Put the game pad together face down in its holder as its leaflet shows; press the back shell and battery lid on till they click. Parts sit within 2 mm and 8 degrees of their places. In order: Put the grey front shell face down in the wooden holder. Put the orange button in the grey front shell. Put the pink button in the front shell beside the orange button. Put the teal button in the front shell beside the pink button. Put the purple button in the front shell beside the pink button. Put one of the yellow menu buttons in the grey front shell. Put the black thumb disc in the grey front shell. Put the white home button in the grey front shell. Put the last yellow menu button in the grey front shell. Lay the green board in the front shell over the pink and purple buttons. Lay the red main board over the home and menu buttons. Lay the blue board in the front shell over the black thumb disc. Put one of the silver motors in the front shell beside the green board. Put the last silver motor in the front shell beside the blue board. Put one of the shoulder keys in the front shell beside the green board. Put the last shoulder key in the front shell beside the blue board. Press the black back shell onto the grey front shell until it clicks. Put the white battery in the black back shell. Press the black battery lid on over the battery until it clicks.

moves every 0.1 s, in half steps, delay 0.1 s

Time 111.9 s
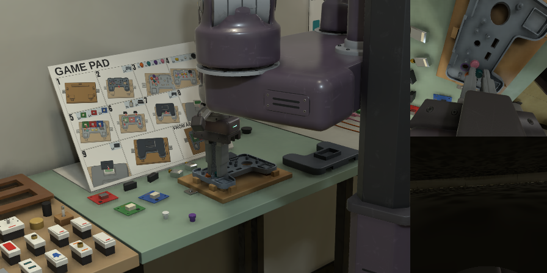C518 R503621675481596519569500572032e534510627 L502624567500600501581501441013e505500545

L500500497500502500504
hold
hold
hold
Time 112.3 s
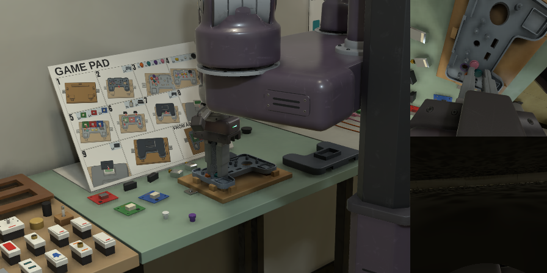C518 R503621675481596519569500572032e534510627 L502624567499600501580501440017e505500545

L500490497
L500478497
L496468484500502500500
L491462462500506500512
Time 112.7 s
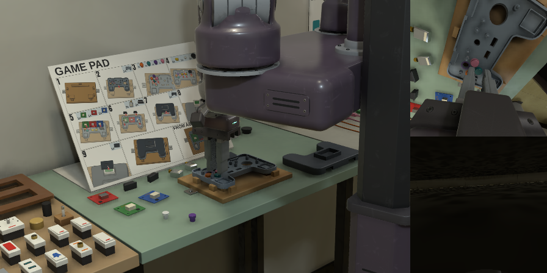C518 R503621675481596518569500572032e534510627 L502621567500600501580501440017e505498544

L480470433500512500500
L472486408500516500500
L468500395500518500500e465490461
L467508390500518500500e458498462
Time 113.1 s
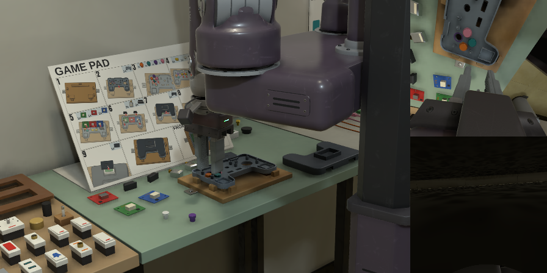C518 R503621675481596518569500572032e534510627 L497616551500600501574501433029e501491538

Re501502499 L468510392499518499500e451506469
Re503502497 L469512396497516500500e448510467
L475516416499514501500
L484520443500510503500
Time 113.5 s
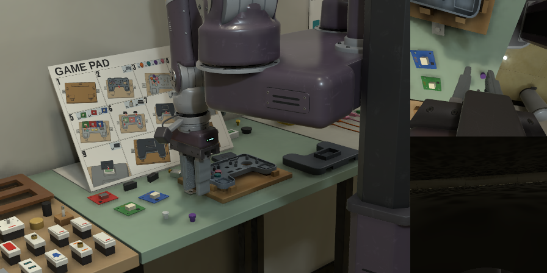C518 R503621675481596518569500572032e534511627 L491619530501600501566500425029e491491531

L494516467
L497508486
hold
hold
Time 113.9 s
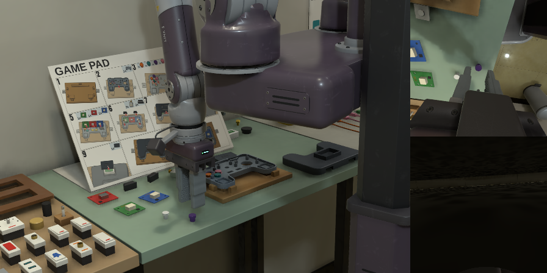C518 R503621675481596519569500572032e534511627 L489621524500600501563501422029e487495528

L500502497
L500518497
L500534497
L500532497
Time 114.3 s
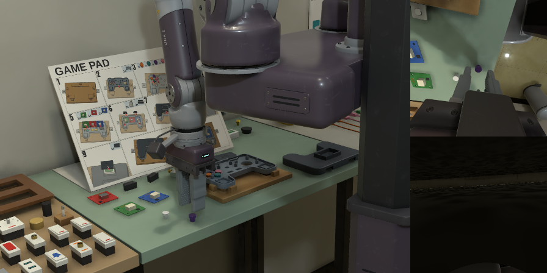C518 R503621675481596519569500572032e534511627 L489624524500600500563500422029e486497529

L500520497
L500510497
L500502500500500500479
hold
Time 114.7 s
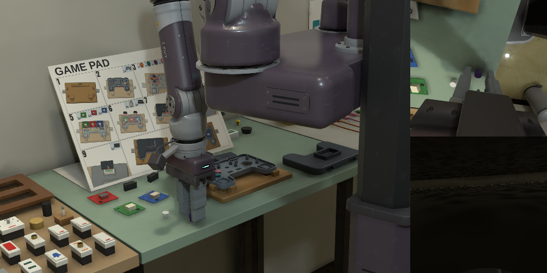C518 R503621675481596519569500572032e534511627 L489629524500600500563500422027e486502530

hold
hold
L500498497
L500488497
L500474500
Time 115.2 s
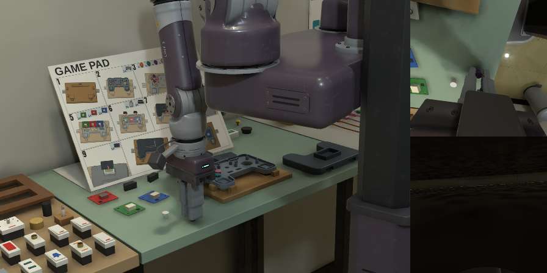C518 R503621675481596519569500572032e534511627 L489628524500600500563500422013e486502530

L504456518
L509446541
L514456575
L521472605
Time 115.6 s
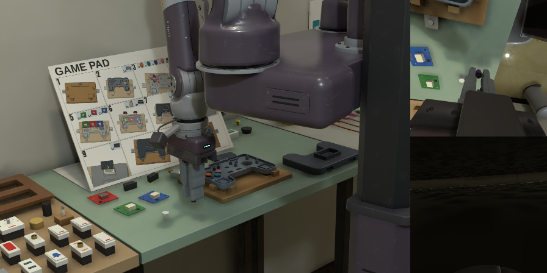C518 R503621675481596519569500572032e534511627 L490619530499600500563501423013e489493530

L522488621501502499500
L522496623
L522500621
L525504612
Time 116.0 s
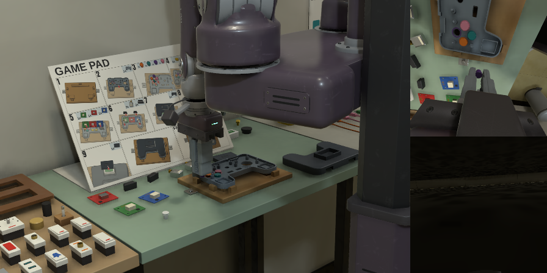C518 R503621676481596519569500572032e534511627 L494617556500600500563500422013e498491539

L518512585
L512518555
L507514527
hold
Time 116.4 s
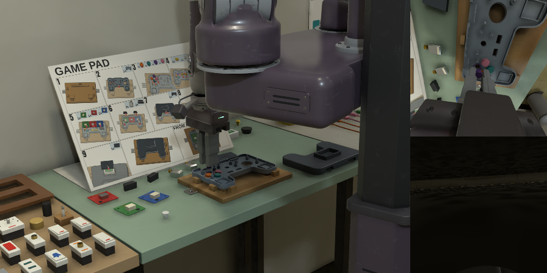C518 R503621676481596519569500572032e534511627 L498620572500600500563500422013e502497546

hold
hold
hold
R500516500501496499500 L500504497
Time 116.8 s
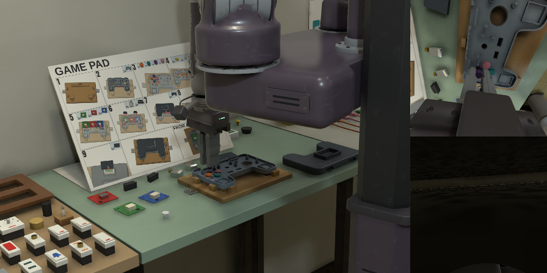C518 R503621675481596519569500572032e534511627 L498620573500600501563501422013e502498546

R499534499501490499500 L497510497500502500500
R500534497 L497514497
R500520497 L499512499500500500500
R500508497 L501508499
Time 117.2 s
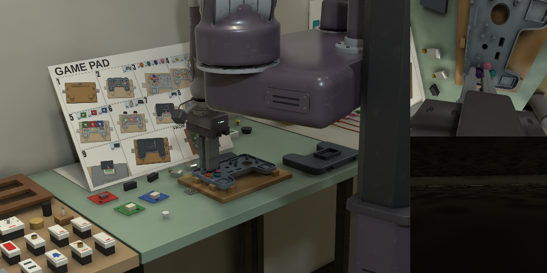C518 R503627676481596518566499575032e534516627 L497622573500600500562500422013e502500547

L501506496
hold
hold
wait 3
R501494496
